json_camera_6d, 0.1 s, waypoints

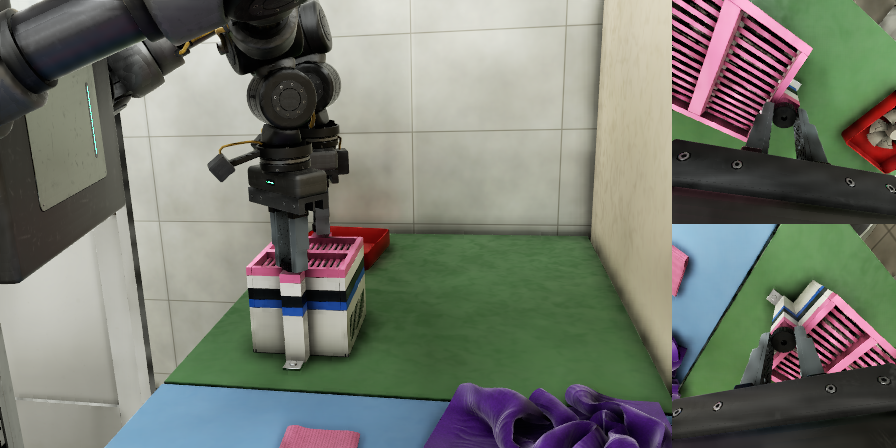R -58 46 883, 4 96 26, -64 -18 75, 25. L -22 -1 1047, 5 96 27, -13 -26 96, 24. Base. Camera 419, -5 -96 -27
{"right": {"position": [-0.058, 0.046, 0.883], "rotation": [-0.768, 0.201, -0.608, -0.639, -0.175, 0.749], "gripper": 0.025}, "left": {"position": [-0.022, -0.001, 1.047], "rotation": [-0.990, 0.082, -0.115, -0.132, -0.260, 0.957], "gripper": 0.024}, "base": [0.000, 0.000, 0.000]}

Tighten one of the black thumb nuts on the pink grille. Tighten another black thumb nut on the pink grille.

{"right": {"position": [-0.058, 0.046, 0.883], "rotation": [-0.636, 0.230, -0.737, -0.771, -0.134, 0.623], "gripper": 0.032}, "left": {"position": [-0.023, -0.001, 1.047], "rotation": [-0.948, 0.128, -0.291, -0.314, -0.240, 0.918], "gripper": 0.034}, "base": [0.000, 0.000, 0.000]}
